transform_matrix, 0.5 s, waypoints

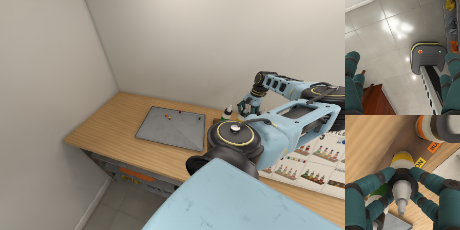R 37 -731 152, 0 0 -100, -88 47 0, 17, tips 19 -16 128, 19 17 130, -19 17 129, -19 -16 130. L 454 346 264, 0 -1 -100, 0 -100 1, 112, tips 19 66 131, 19 -66 131, -19 -66 131, -19 66 131. Base. Head -54 44. Camera 98 -60 626, 42 -59 -70, -81 -58 0
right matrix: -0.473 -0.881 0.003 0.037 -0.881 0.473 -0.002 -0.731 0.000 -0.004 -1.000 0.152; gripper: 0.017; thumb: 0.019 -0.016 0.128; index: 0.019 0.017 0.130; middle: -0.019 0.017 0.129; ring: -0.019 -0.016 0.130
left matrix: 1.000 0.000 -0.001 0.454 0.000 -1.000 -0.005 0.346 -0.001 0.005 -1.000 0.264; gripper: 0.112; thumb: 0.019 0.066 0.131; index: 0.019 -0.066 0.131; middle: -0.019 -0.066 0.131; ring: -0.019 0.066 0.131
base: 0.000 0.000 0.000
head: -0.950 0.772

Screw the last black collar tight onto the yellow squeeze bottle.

right matrix: -0.493 -0.870 0.004 0.037 -0.870 0.493 -0.001 -0.734 0.000 -0.004 -1.000 0.153; gripper: 0.000; thumb: 0.019 -0.017 0.128; index: 0.019 0.018 0.130; middle: -0.019 0.018 0.129; ring: -0.019 -0.017 0.130
left matrix: 1.000 0.000 -0.003 0.454 0.000 -1.000 -0.002 0.342 -0.003 0.002 -1.000 0.265
head: -0.948 0.772
